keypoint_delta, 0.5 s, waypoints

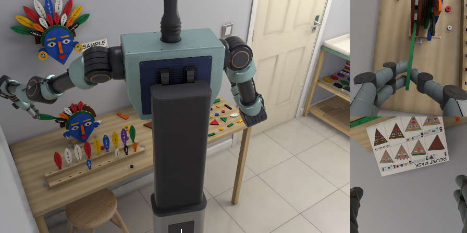R 126 753 1524, -35 60 72, -93 -12 -35, 126, tips 0 -75 146, 12 74 147, -12 74 147. L -675 964 1332, 30 91 28, 55 7 -83, 0, tips 0 8 145, 12 -7 146, -12 -7 146. Base. Camera 1979, 1 58 81, 100 -1 0

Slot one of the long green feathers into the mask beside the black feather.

R500500501500501498500499499i500500500m500500500 L504502504t500481490i500515493m500515493 B500500499
